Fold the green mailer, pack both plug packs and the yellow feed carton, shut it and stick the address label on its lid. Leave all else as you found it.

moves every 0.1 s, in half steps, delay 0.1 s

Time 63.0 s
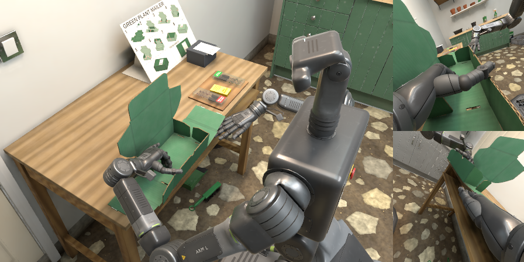C543 R535743496468593482418463456028t555604574i526641600m505653603r482644598l460622585e639715488 L470727441544587521467537413014t608470572i521443626m504439625r488434621l461380589e479716351

R453436498500480500500
R449442486498478500500m499502497
R445452473498478500500 Lm501500500
R445464465500480500500
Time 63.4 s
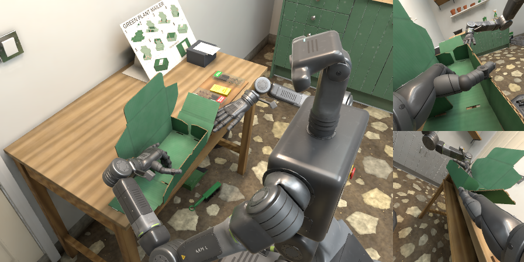C543 R527731494470593478425463446026t555604574i526641600m504649606r482645597l460622585e630712497 L469727441544587521467537413015t609471571i521443626m504439625r488434621l461380589e479716351

R461480472500486500500m499506493 Lm501500501
Rm500506493
Rm501505494 Lm499500500
Rm501504496
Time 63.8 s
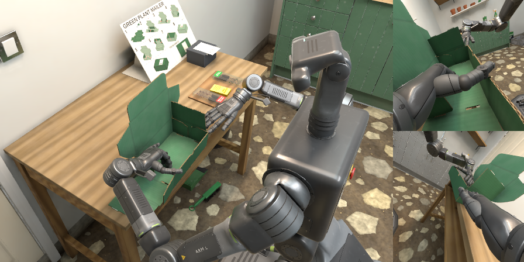C543 R521728490472593476429463440028t555604574i526641600m503653602r482645597l460622585e621713502 L470727441544587521467537413014t608470572i521443626m505439626r488434621l461380589e479716351

hold
R503502508m502502498
R516508522
R526514534
